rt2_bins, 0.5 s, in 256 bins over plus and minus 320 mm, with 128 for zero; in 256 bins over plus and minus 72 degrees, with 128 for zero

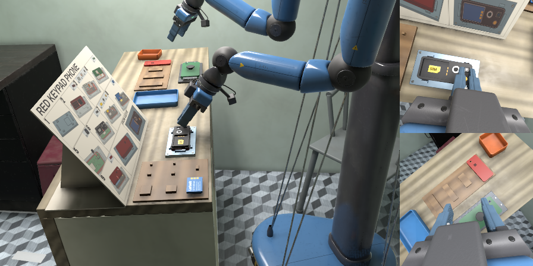R 424 -524 170, 42 -38 -82, -67 -74 0, 60. L 488 -37 50, 58 -12 -80, -21 -98 -1, 9. Base. Camera 608 967 592, -14 -85 -50, -98 20 -6

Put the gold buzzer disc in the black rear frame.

0 128 128 128 128 128 128 93 128 128 126 128 128 128 231 128 128 128
